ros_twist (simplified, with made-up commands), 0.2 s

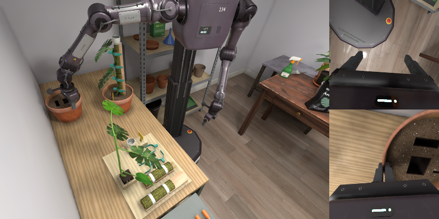R 31 -758 921, 1 -5 -100, -88 -48 1, 5. L 139 167 667, -26 9 -96, -44 88 20, 110. Base. Camera 930 -559 1665, -67 29 -68, 33 94 8

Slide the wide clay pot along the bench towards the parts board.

right_twist: {linear: {x: 0.119, y: 0.014, z: 0.000}, angular: {x: 0.00, y: 0.00, z: -0.09}}
right_gripper: {position: 0.000}
left_twist: {linear: {x: 0.002, y: 0.000, z: -0.001}, angular: {x: 0.00, y: 0.00, z: 0.00}}
left_gripper: {position: 0.110}
cmd_vel: {linear: {x: -0.001, y: -0.001}, angular: {z: 0.01}}
